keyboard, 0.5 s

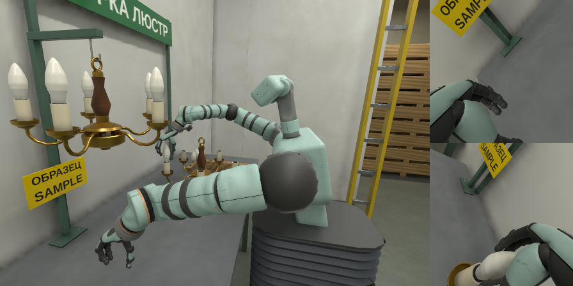R -217 286 959, 0 100 1, -96 0 -29, 41, tips 12 13 105, 20 66 105, 6 66 105. L -228 412 444, 0 100 1, 97 0 -26, 45, tips 12 -10 104, 20 -68 105, 6 -68 105. Base. Camera 498, 0 24 97, 100 -2 0

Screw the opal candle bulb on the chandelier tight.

R> w1 q41 x14 thumb 0 9 0 index 0 -8 0 middle 0 -8 0
